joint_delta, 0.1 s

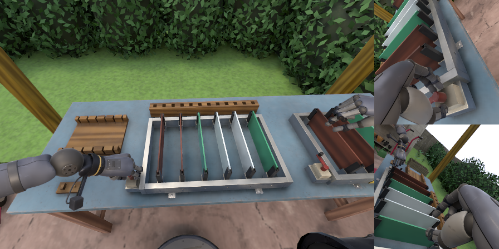R joints -4 62 34 77 124 -103 -76, 385 -499 276, 18 47 -87, 32 81 50, 10, tips 15 29 125, 15 65 125, 6 43 74, -10 41 66, -21 39 60. L joints 67 65 -100 121 79 -31 -36, 396 165 79, 17 -1 -99, -9 100 -2, 27, tips 15 -26 124, 24 -68 126, 6 -68 125, -10 -41 62, -22 -39 55. Torso joints 752. Base. Camera 127 -11 659, 64 -9 -76, -13 -99 0

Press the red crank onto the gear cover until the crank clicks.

R500500500500500500500499t500501499i500499500m500500500r500500500l500500500 L506504504507504493502501t500500500i500500500m500500500r500501502l501500503 B500500500
